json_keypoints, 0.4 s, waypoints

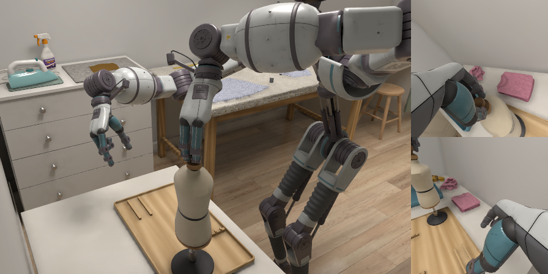R 788 -38 206, -35 35 -87, 70 71 0, 60, tips 21 3 153, 22 112 154, 9 55 93. L 677 326 391, -1 -1 -100, -53 -85 1, 20, tips 22 -38 153, 34 -78 154, 8 -80 154. Camera 977 1015 833, -38 -79 -48, -91 42 3
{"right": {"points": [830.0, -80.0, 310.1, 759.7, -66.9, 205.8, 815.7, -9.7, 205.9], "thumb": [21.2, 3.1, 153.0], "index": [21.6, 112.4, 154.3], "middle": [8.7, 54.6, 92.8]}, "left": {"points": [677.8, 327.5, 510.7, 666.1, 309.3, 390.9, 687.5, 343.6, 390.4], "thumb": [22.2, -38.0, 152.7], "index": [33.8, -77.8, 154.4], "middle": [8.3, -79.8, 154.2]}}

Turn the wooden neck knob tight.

{"right": {"points": [830.2, -81.2, 309.7, 759.6, -67.3, 205.7, 815.7, -10.1, 206.1], "thumb": [20.6, 3.0, 153.1], "middle": [8.7, 54.0, 92.3]}, "left": {"points": [675.5, 329.2, 510.7, 662.1, 325.1, 390.8, 687.9, 329.3, 390.6], "thumb": [22.7, -52.1, 148.9], "index": [32.5, -69.9, 152.1], "middle": [8.6, -73.6, 152.1]}}
